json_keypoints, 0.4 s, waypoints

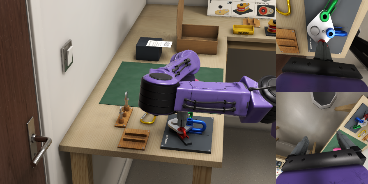R 345 -99 352, 0 0 -100, 0 100 0, 94. L 401 286 68, 0 0 -100, -69 -72 0, 4. Camera -700 1032 839, 79 -42 -45, -47 -88 0
{"right": {"points": [344.8, -99.1, 471.7, 344.8, -156.1, 351.7, 345.0, -42.1, 351.8]}, "left": {"points": [401.5, 285.7, 188.3, 393.0, 277.5, 68.3, 409.4, 294.7, 68.3]}}

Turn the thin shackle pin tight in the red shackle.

{"right": {"points": [344.9, -99.0, 471.7, 344.8, -156.0, 351.7, 345.0, -42.0, 351.7]}, "left": {"points": [401.4, 285.7, 188.3, 383.8, 276.3, 68.3, 418.6, 295.9, 68.3]}}
